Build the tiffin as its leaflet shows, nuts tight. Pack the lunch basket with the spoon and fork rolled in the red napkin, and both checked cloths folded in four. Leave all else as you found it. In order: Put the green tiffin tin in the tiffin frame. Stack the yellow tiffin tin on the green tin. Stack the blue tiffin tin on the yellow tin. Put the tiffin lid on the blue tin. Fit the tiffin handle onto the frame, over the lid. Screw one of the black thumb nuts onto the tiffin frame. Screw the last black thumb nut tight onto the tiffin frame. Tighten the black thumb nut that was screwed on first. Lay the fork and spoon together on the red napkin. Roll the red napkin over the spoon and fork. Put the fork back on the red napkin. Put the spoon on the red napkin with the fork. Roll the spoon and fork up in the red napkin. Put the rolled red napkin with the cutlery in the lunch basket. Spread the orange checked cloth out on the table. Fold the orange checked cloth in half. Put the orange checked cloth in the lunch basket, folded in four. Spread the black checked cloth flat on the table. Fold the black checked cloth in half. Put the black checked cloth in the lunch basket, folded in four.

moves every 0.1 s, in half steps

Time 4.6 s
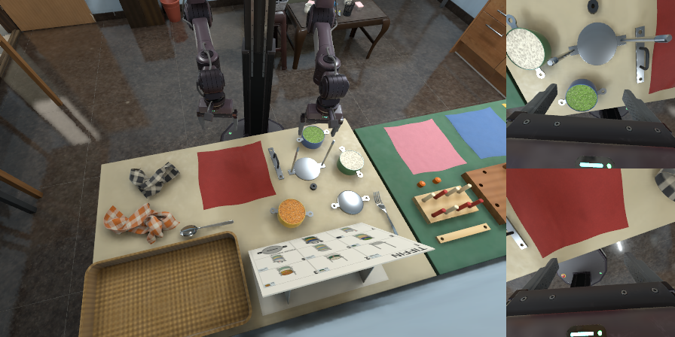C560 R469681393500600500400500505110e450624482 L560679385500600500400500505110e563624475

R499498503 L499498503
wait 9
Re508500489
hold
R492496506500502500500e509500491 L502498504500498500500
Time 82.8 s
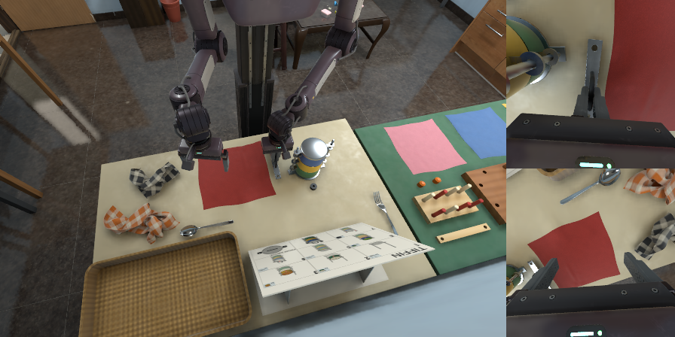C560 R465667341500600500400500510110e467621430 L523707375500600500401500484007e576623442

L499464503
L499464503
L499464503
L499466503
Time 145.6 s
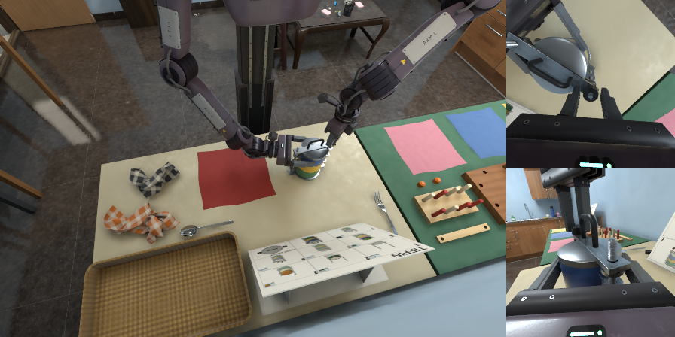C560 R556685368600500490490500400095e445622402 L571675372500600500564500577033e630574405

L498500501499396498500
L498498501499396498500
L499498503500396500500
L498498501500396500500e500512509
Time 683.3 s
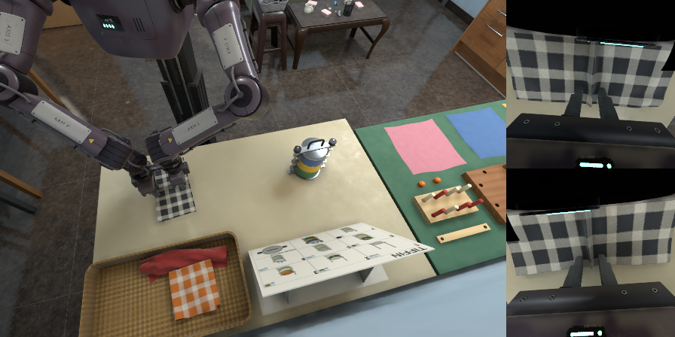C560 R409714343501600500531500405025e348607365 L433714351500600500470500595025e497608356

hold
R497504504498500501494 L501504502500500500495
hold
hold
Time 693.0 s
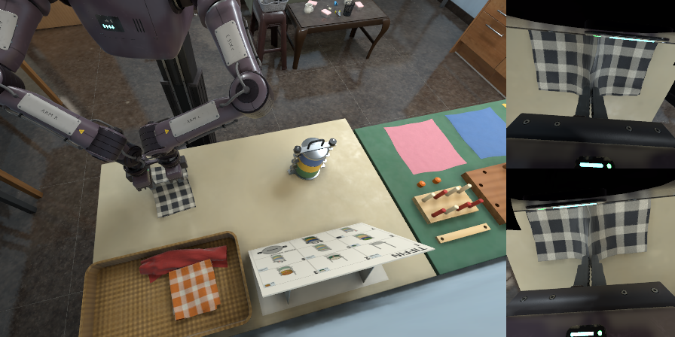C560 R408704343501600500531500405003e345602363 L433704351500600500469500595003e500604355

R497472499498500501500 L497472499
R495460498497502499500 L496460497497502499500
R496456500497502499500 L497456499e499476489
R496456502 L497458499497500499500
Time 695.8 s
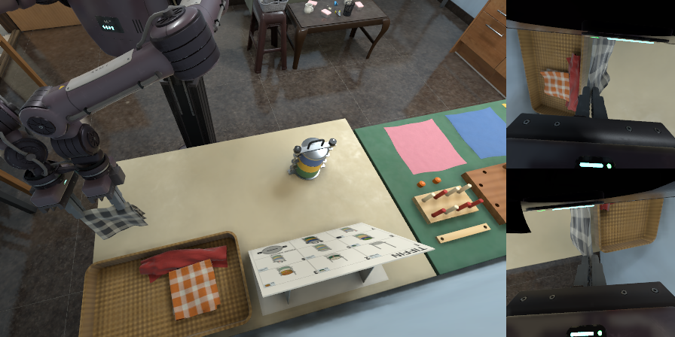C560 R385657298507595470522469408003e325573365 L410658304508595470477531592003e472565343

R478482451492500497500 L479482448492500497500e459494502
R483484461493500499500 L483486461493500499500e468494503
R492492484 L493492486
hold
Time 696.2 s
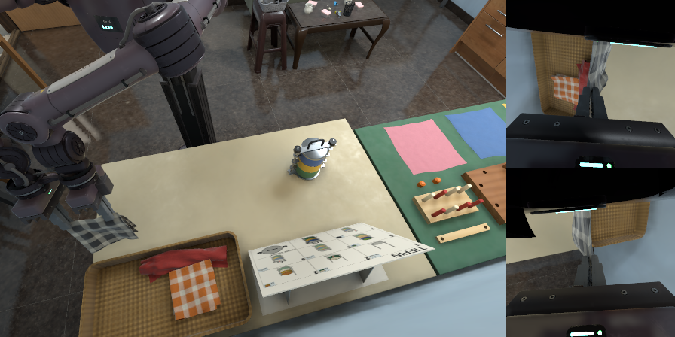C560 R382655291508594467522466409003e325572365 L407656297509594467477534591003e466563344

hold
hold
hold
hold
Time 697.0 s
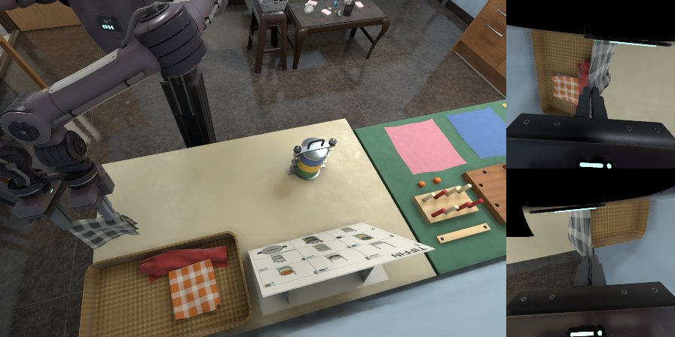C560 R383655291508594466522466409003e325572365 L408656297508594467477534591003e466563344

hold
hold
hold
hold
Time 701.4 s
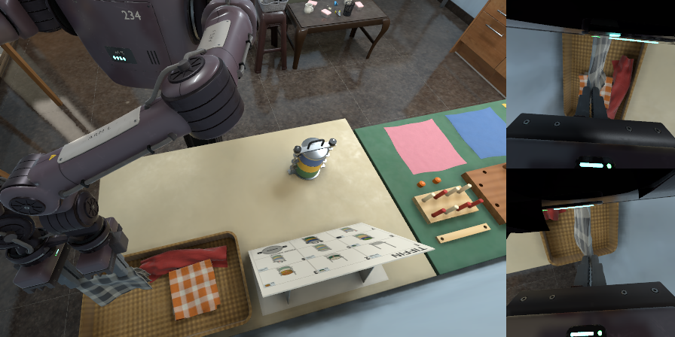C560 R399656258508594467522466409003e342572332 L424656264508594467477534591003e483564311

R501524506e505530497 L501524506e496530500
R499538503e505542497 L502538504e497544499
R500544500e507544496 L502544499e496546500
R503542501e505544497 L502542499e496544500
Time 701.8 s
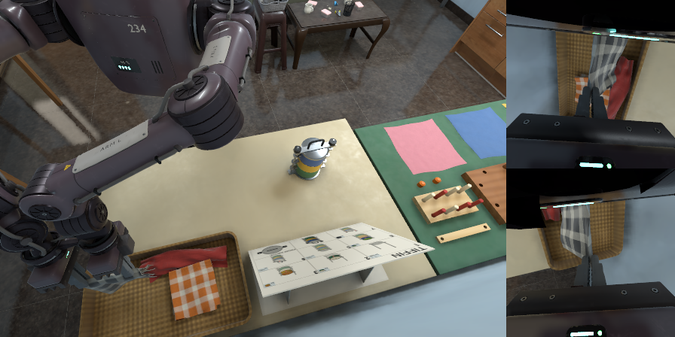C560 R399665259509594467522466409003e342580332 L424665265508594467477534591003e483571311

R501530502e505536497 L501528502e498536501
R502512504e504520498 L502510504e498522501
hold
hold
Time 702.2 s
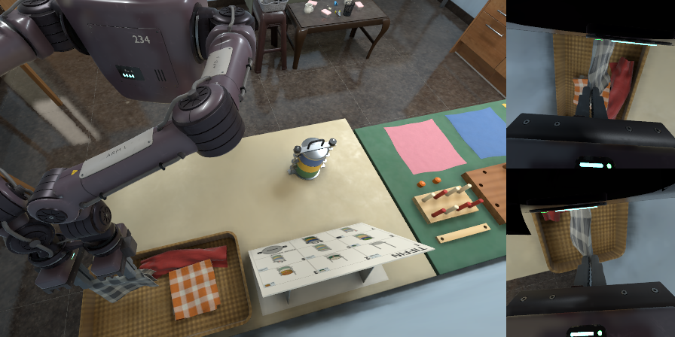C560 R399668259509594467522465409003e341584332 L424668265508594467477534591003e483576311

hold
R501500502
hold
hold
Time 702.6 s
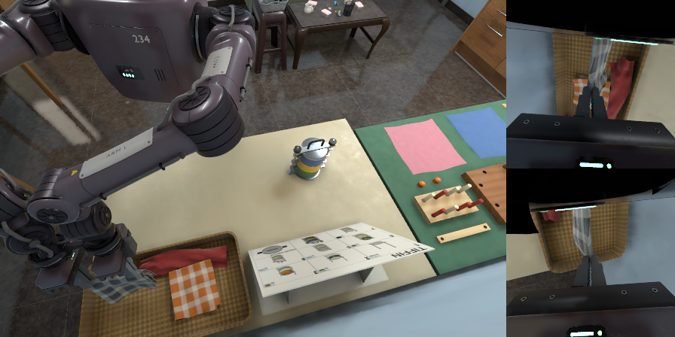C560 R399668259508594467522466409003e342584332 L424668264508594467477534591003e483576311

hold
hold
hold
hold
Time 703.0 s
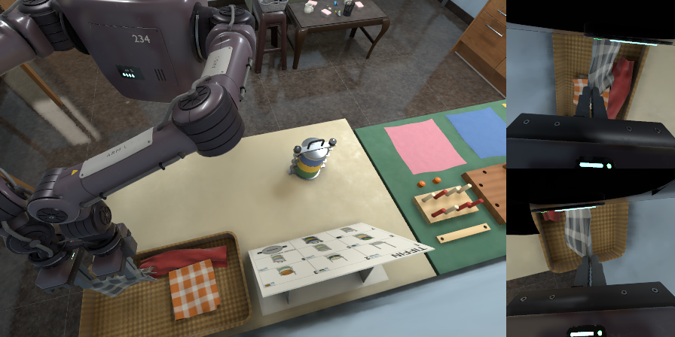C560 R399668259508594467522466409003e342584332 L424668265508594467477534591003e483576311

hold
hold
hold
hold
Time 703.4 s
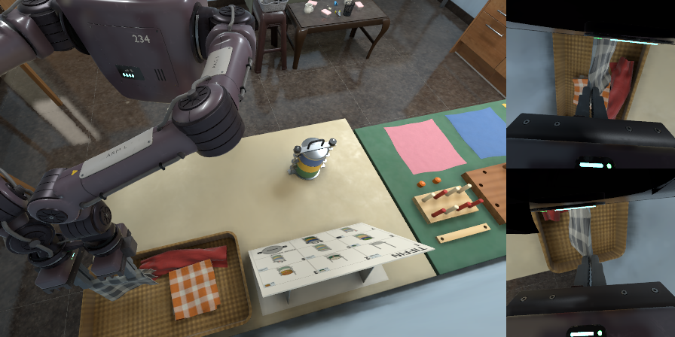C560 R399668259508594467522466409003e342584332 L424668265508594467477534591003e483576311

hold
hold
hold
hold
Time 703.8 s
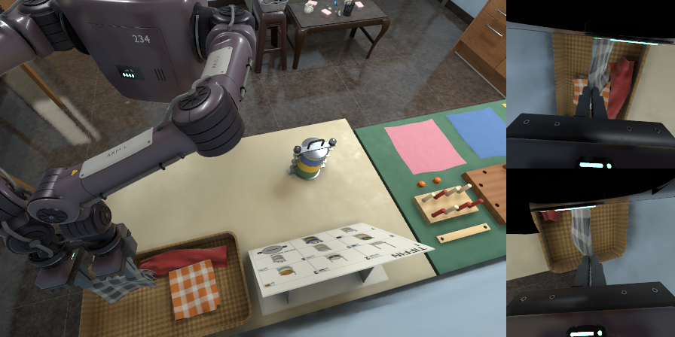C560 R399668259508594467522466409003e342584332 L424668265508594467477534591003e483576311

hold
hold
hold
hold
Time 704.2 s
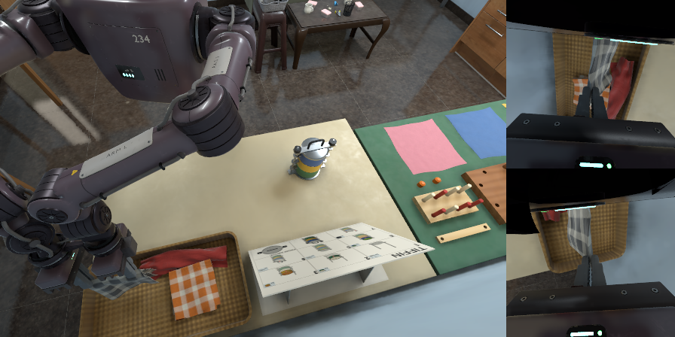C560 R399668259508594467522466409003e342584332 L424668265508594467477534591003e483576311

hold
hold
hold
hold
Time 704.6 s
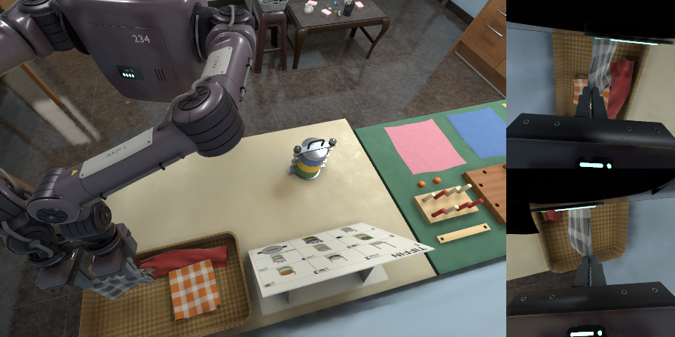C560 R399668259508594467522466409003e342584332 L424668265508594467477534591003e483576311

hold
hold
hold
hold
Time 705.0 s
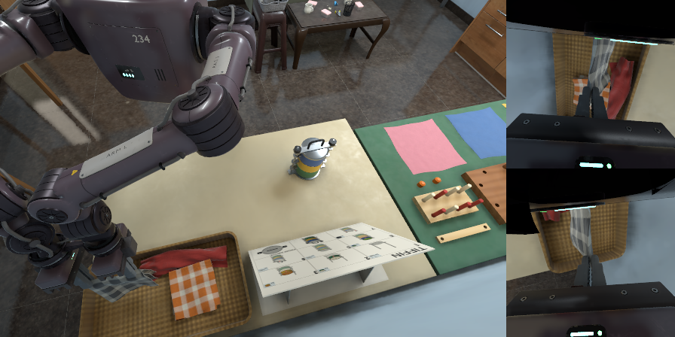C560 R399668259508594467522466409003e342584332 L424668265508594467477534591003e483576311

hold
hold
hold
R503504479497500499500 L505504479497500499500
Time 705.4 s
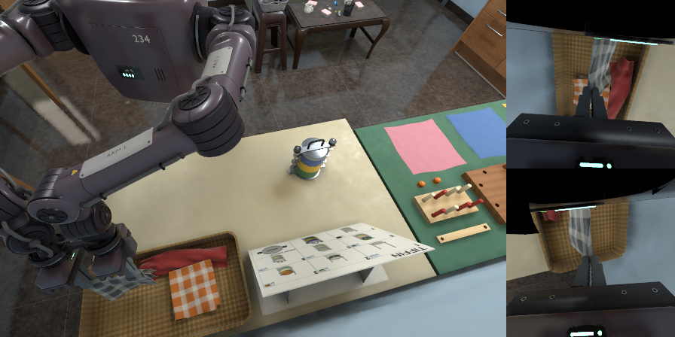C560 R399668258509594466522465409003e342584332 L424668264509594467477534591003e483576311

R507508454495500498500 L509510455493500499500
R509512446493500499500 L509512446493500499500
R509512446493500499500 L509510446493502499500
R508510449493500499500 L510510448493502499500
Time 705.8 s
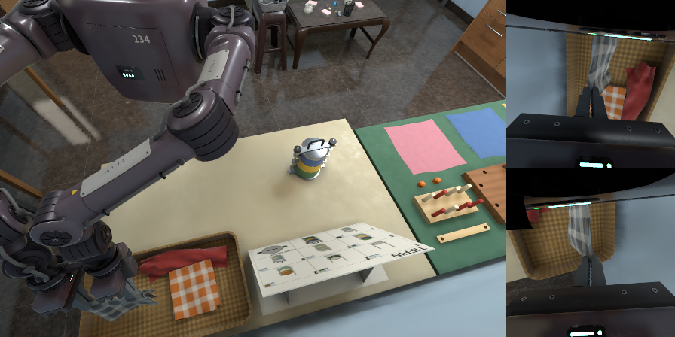C560 R401671246510592463522461410003e348587329 L426671252509592462478539590003e480579311

R507508452491500500500 L509508451492500497500
R507510450491500500500 L509508451490500498500
R507510450493500499500 L507510452491500500500
R509512455495500498500 L509512455493500499500
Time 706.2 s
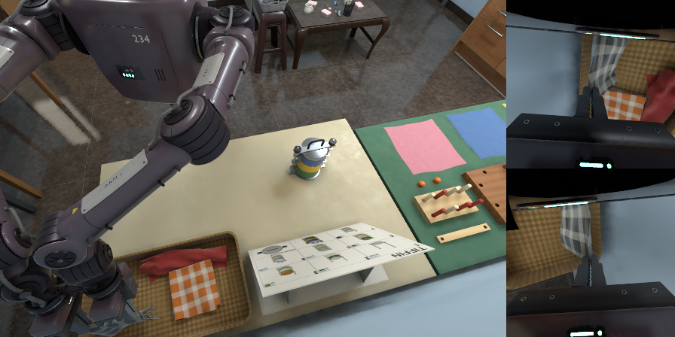C560 R402674234510590458521457412003e357590326 L427674240510590457479544587003e476583311

R510514462495500498500 L512512461
R510514466493500499500 L510514466496500500500
R509514469493502499500 L511514468493500499500
R509514469 L511514468
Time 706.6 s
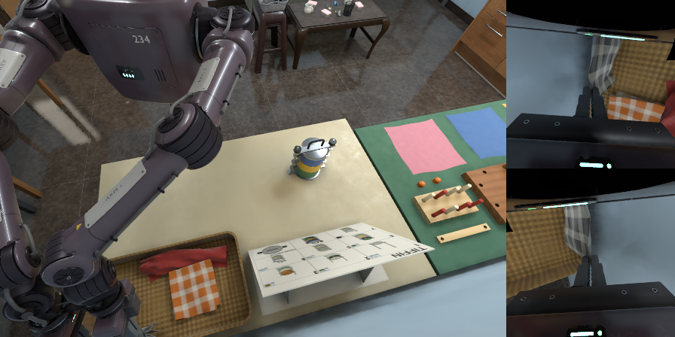C560 R404677225511588455521453414003e367594324 L429678232511588454479547586003e472587312

R508514471496500500500 L510512471495500498500
R505512491 L505514493497500499500
R498512514500500500500 L500514513500500500500
R493514526502500499500 L496514524503500501500
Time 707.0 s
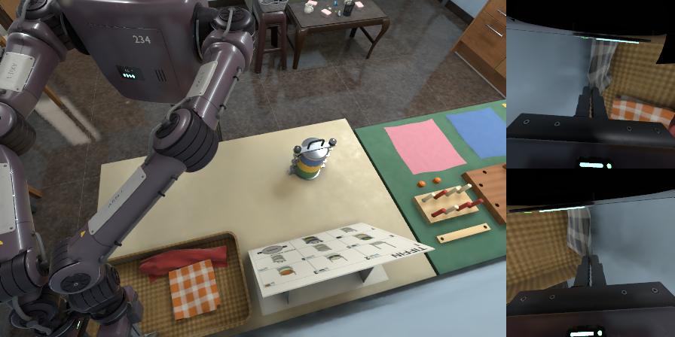C560 R405681223511588454521453414003e373597324 L430681230511588454479548585003e470591313

R492514529503500501500 L494516525503500501500
R494514528503500501500 L498516523503500501500
R496516524503500501500 L498516523503500501500
R495520527504500500500 L499520525504500500500
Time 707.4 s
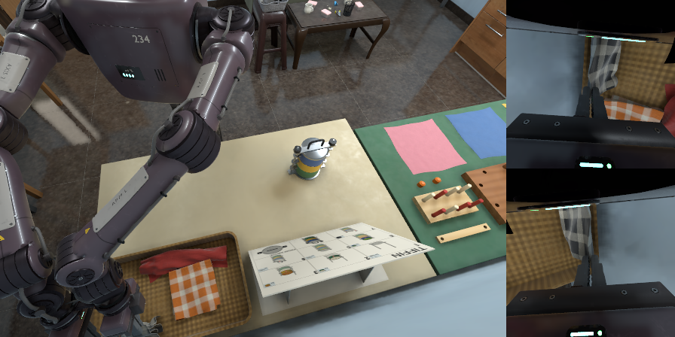C560 R404685228511589456521455413003e368598325 L429685234511589456479546587003e471592313

R494524529504500500500 L497524530504500500500
R494526532505500502500 L494526532504500503500
R494526532 L495526531504500503500
R494526532503500501500 L494526529504500500500
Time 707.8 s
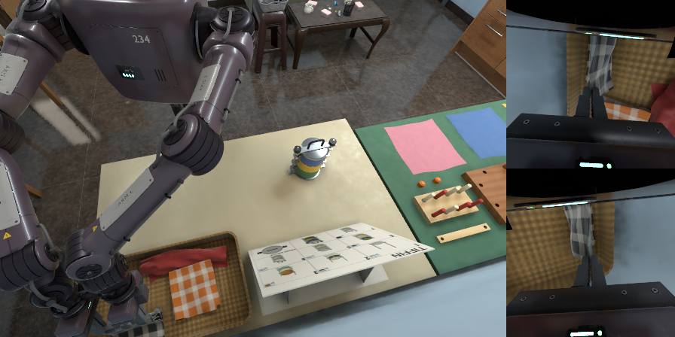C560 R402691235510591459521458412003e364600326 L427691241510591459479542588003e472594312

R494526532504500500500 L494526529504500500500
R493526530505500502500 L495528531505500502500
R494528529505500502500e504508503 L497526530
R494526529 L497526530504500500500
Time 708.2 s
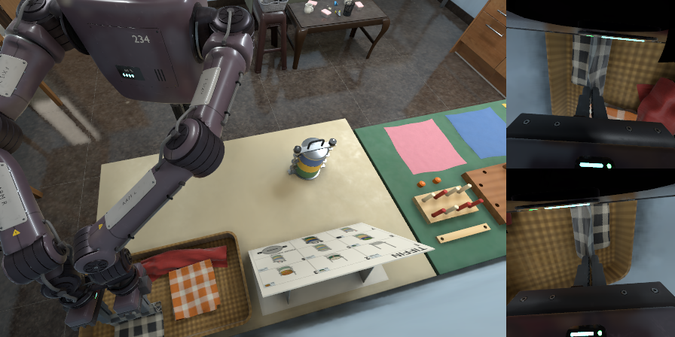C560 R401698241509592462522461410003e361602327 L426698247509592462478539589003e472598313

R494524529503500501500 L496526529504500500500
R493522530505500502500 L494522528503500501500
R494518528 L495518527503500501500
R494518525503500501500 L497516526505500502500
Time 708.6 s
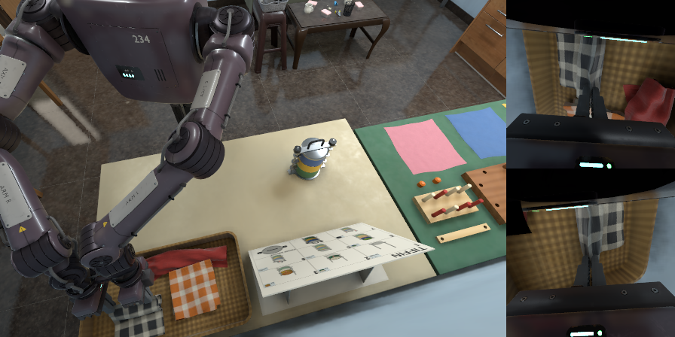C560 R399703246509593465522464409003e358604328 L424703252509593465478536591003e472600313

R494518525503500501500 L497516526
R496516524503500501500 L497516526503500501500
R497516526504500500500 L496516524503500501500
R494516525505500502500 L496516524504500500500
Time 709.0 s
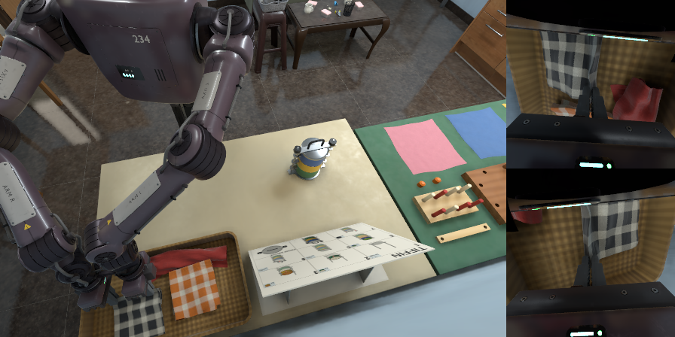C560 R398707251508594468522467408003e356606329 L423707257508594467478534592003e472603314

R494516525 L495516527504500500500
R495516527503500501500 L497516526504500503500
R496514524503500501500 L496516524
R498508514 L498508514503500501500
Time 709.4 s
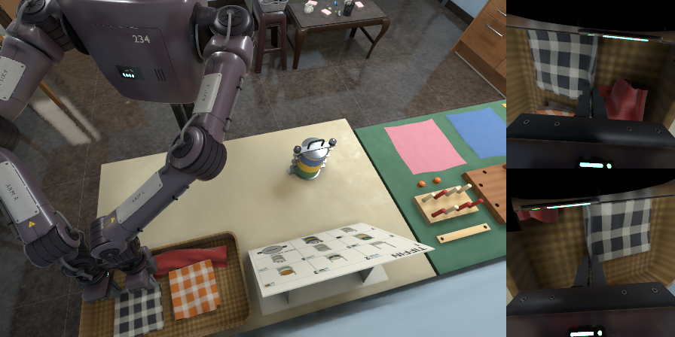C560 R397711256507595470522469408003e354607330 L422711262507595469478531592003e473605314

R499502507 L501502506
hold
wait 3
R501498502500500500510 L504500503500500500510
L502498504
